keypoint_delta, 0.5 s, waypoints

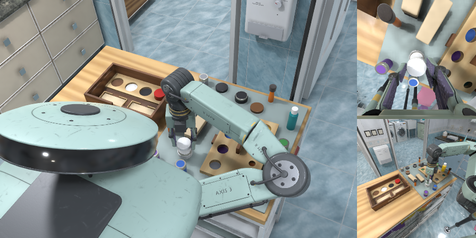R -55 913 702, -1 100 0, 100 1 -4, 46. Base. Camera 997, -6 75 66, 100 8 0

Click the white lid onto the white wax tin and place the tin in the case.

R500549506510500501491499502 B500500500
